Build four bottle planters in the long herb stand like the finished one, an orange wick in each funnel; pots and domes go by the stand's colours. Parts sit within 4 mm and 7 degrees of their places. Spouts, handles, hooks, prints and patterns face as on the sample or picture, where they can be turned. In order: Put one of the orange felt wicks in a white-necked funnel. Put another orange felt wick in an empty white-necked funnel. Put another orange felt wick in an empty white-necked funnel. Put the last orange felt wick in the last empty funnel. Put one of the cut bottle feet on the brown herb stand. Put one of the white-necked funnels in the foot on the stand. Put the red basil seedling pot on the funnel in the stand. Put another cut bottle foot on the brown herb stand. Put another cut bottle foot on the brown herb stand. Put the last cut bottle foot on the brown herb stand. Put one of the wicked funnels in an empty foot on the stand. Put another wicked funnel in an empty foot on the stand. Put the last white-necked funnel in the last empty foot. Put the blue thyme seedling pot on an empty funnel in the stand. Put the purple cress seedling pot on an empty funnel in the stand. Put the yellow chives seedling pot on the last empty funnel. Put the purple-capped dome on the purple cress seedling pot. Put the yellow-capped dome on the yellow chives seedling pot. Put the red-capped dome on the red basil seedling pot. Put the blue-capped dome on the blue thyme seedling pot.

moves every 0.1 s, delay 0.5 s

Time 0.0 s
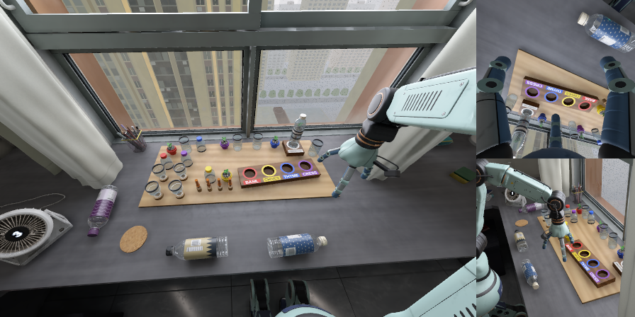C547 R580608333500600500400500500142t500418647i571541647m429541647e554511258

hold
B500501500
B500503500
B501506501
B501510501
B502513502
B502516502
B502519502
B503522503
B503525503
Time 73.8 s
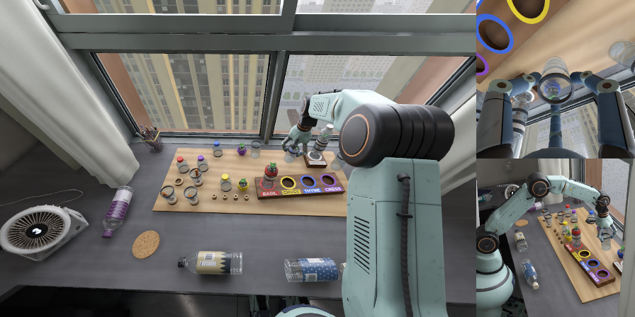C547 R563636389500599513451488586050t500466646i529517646m472516646e555541303

R514508479
R508509488
R504506494
hold
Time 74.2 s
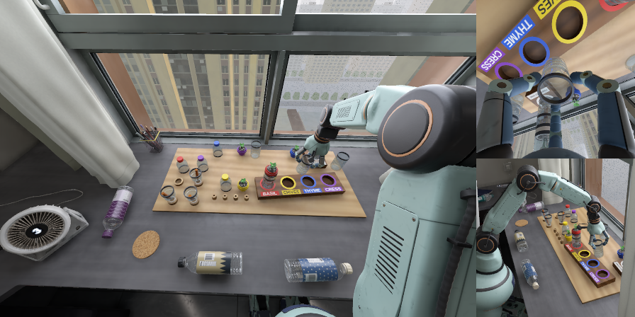C547 R574635371500599513451488587050t500466646i529517646m472516646e559529291

R500500500t500505499m503497499
hold
R500500501499500500500
R500501501497500500500
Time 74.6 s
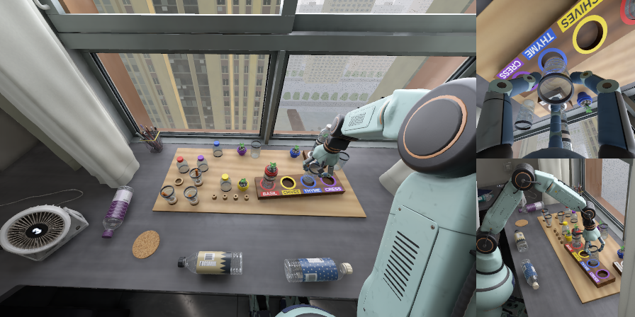C547 R580638363500599513451489587050t500466646i529517646m472516646e561526287

R501502502495500500500
R501504502494500501500
R501505502494500501500
R500509501495500500500
R500511501497500500500
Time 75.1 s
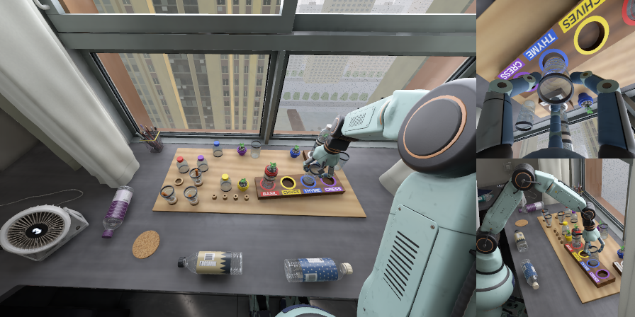C547 R580639363500599512451490587050t500466646i529517646m472516646e561526287

R500513501
R500512500
R500508500i495495498m504499499
R500503500
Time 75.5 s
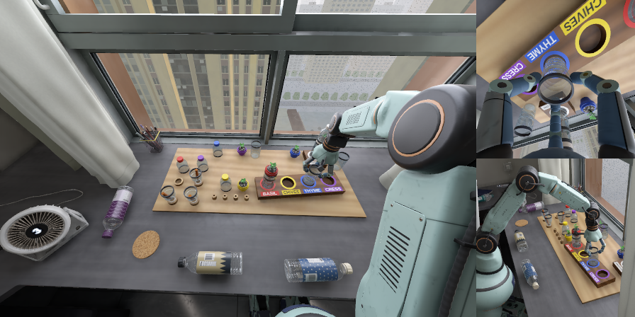C547 R580640363499600504451496587050t500466646i529517646m472516646e562529291

hold
hold
R500501500t500502500i498498500m502499500
R500502500499500500500t500499500i499500500m500499500
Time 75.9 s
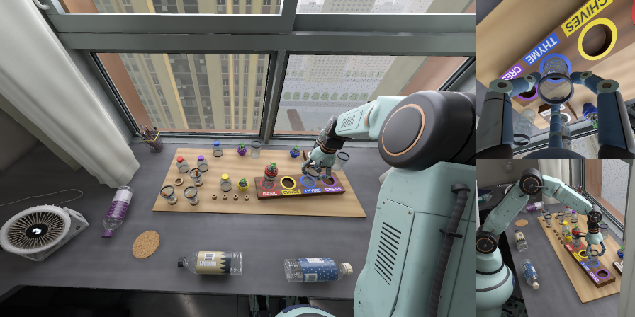C547 R580645364499600501451499587050t500466646i529517646m472516646e562532294

Rt500498500i502501500m498501500
R500500500t500496500i503502500m496502500
R500493500t500491500i509505500m490506500
R500483500
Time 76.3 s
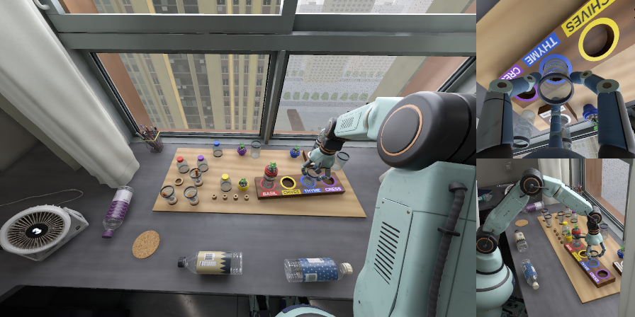C547 R580646364499600501451499587050t500466646i529517646m472516646e562533294

R503472500i505503500
R508464500500501500500
R519468501501504500500m499500500
R531479503501507500500
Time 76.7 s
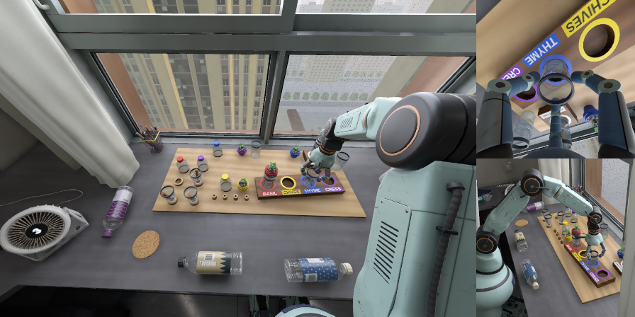C547 R580646363499600500451499587056t500463647i532518647m470518646e563533295

R543492508501509500500
R550501514501511499500
R550505520502512499500
R549505524502512499500
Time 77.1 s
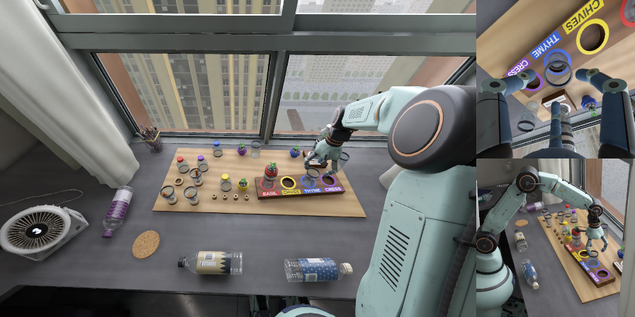C547 R583633364499600501452499588072t500456647i538522647m462522646e562529291

R545506530502512498500
R541508534502512498500
R534511536502511499500
R528513534502509499500
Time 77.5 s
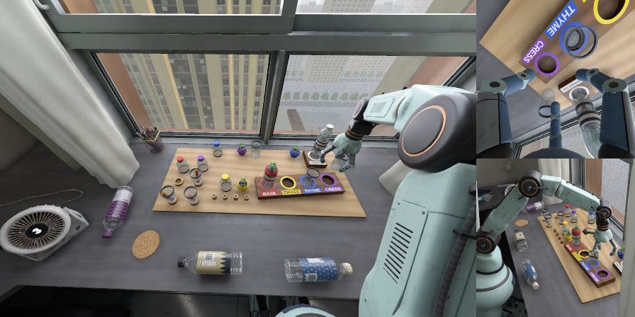C547 R601631368500600502466498594072t500456647i538522647m462522646e569532292

R518514525502506499500
R510512515502503499500
R504506507501501499500
R501502502
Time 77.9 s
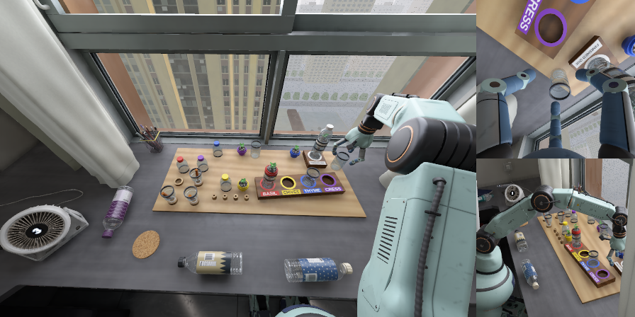C547 R620633382502600504483496598072t500456647i538522647m462522646e580548302

hold
hold
R500505501
R500511502
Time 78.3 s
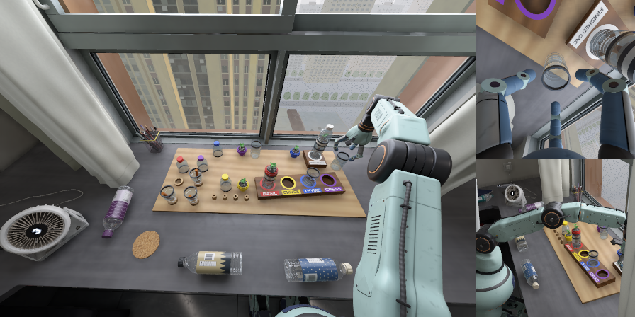C547 R627639391503600506490494599072t500456647i538522647m462522646e586567310

R500518502
R500522501
R500520500
R500514500
